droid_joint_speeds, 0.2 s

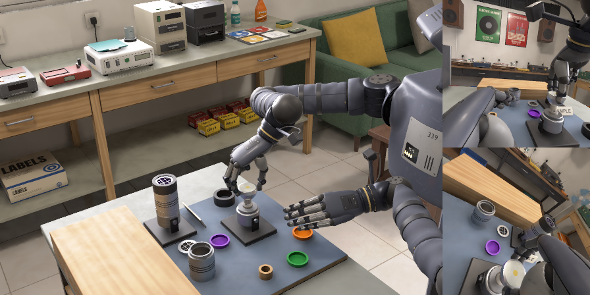R joints 81 39 -67 116 53 -103 74, 533 -145 140, 1 -2 -100, 99 -16 1, 42, tips 16 18 124, 23 74 125, 6 75 125, -10 42 56, -22 42 51. L joints 72 28 -99 140 -12 -93 136, 438 -36 108, 50 -65 -57, -86 -31 -41, 96, tips 15 12 123, 21 -106 124, 4 -106 125, -13 -107 122, -28 -104 102. Torso joints 626. Camera 987 809 814, -33 -82 -47, -92 40 -5

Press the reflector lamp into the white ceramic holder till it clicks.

[-0.02, 0.00, -0.01, 0.00, -0.02, 0.01, 0.00, 0.72, 0.000, 0.000, 0.000, 0.000, 0.000, 0.000, 0.000, 0.000, 0.000, 0.000, 0.000, 0.000, 0.000, 0.000, 0.000, 0.00, 0.00, 0.00, 0.00, 0.00, 0.01, 0.00, 0.00, 0.000, 0.000, 0.000, 0.000, 0.000, 0.000, 0.000, 0.000, 0.000, 0.000, 0.000, 0.000, 0.000, 0.000, 0.000, 0.000]
